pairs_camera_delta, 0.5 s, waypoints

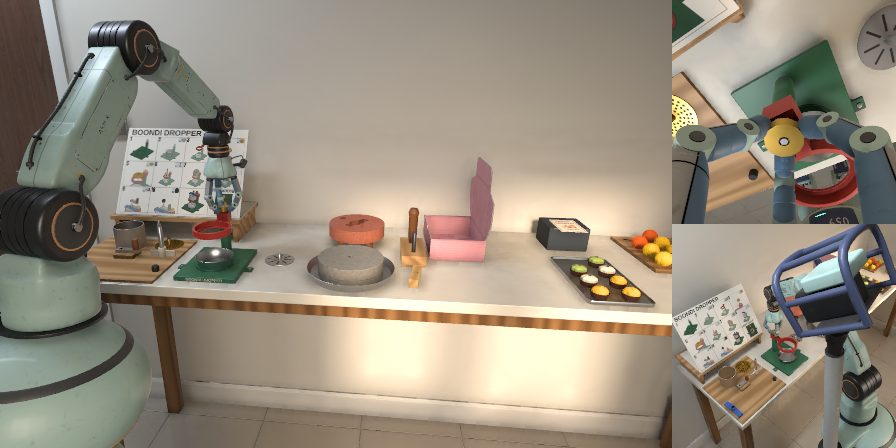R -329 -49 1280, -1 95 32, 42 30 -86, 24, tips 0 -20 146, 18 11 145, -16 10 146. Base. Camera 525, 0 -95 -33

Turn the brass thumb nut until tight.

position x=-1 y=-1 z=+1 rotation rx=-0.1 ry=+24.4 rz=+8.5 grip=+6 thumb thumb_x=+0 thumb_y=-3 thumb_z=+0 index index_x=+2 index_y=+1 index_z=+0 middle middle_x=-2 middle_y=+1 middle_z=+0 | base forward=+0 left=+0 turn_left=+0.0
